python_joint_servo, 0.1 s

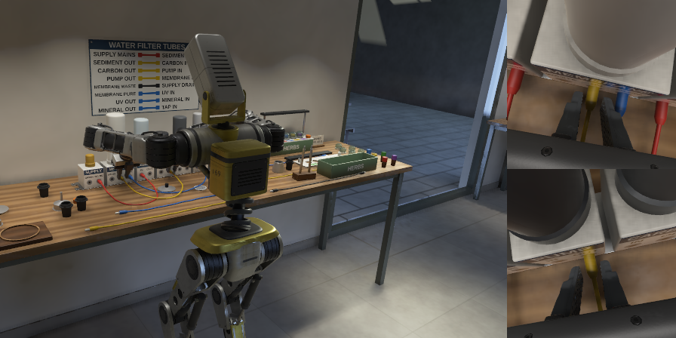R joints 91 20 -111 72 -109 54 -117, 624 -106 49, 48 1 -88, 0 -100 -1, 24. L joints 88 24 -105 73 -113 57 -120, 626 129 50, 48 -1 -88, 0 -100 1, 24. Torso joints 375. Base. Camera -1175 801 727, 75 -58 -31, -59 -80 7
right.servo_j([1.585, 0.345, -1.937, 1.254, -1.906, 0.950, -2.036])
right.gripper.move(0.024)
left.servo_j([1.530, 0.418, -1.838, 1.274, -1.965, 0.988, -2.094])
left.gripper.move(0.024)
torso.move(0.375)
base.move(0.000, 0.000, 0.000)

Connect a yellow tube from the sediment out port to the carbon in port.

right.servo_j([1.639, 0.369, -1.932, 1.346, -1.917, 1.032, -1.915])
right.gripper.move(0.032)
left.servo_j([1.584, 0.453, -1.833, 1.380, -1.982, 1.072, -1.977])
left.gripper.move(0.032)
